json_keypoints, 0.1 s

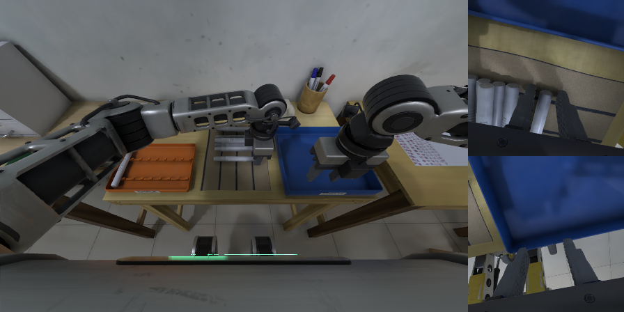R 283 -217 95, 0 0 -100, -1 -100 0, 45. L 389 -75 19, 0 0 -100, -100 0 0, 27. Base. Head 0 56. Camera 111 0 441, 56 0 -83, 0 -100 0
{"right": {"points": [283.0, -216.9, 215.2, 283.1, -184.6, 95.1, 282.5, -249.9, 95.3]}, "left": {"points": [388.3, -74.5, 139.1, 365.3, -74.7, 19.0, 412.3, -75.0, 19.2]}, "base": [0.0, 0.0, 0.000], "head": [-0.001, 0.980]}

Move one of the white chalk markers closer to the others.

{"right": {"points": [283.1, -216.8, 215.2, 283.2, -184.3, 95.2, 282.7, -249.7, 95.2]}, "left": {"points": [388.3, -74.7, 137.1, 365.3, -74.8, 17.0, 412.3, -75.0, 17.2]}, "head": [-0.003, 0.978]}
